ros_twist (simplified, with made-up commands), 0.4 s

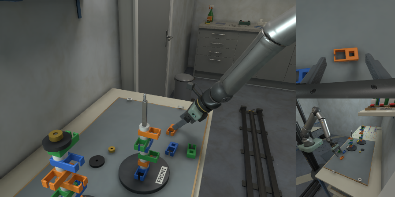R 599 -12 74, 63 -10 -77, -16 -99 0, 78. Base. Camera 496 734 566, 27 -84 -46, -95 -32 2

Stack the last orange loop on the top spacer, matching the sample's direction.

twist: {linear: {x: 0.041, y: -0.005, z: -0.058}, angular: {x: -0.01, y: -0.02, z: -0.02}}
gripper: {position: 0.078}
cmd_vel: {linear: {x: 0.000, y: 0.000}, angular: {z: 0.000}}
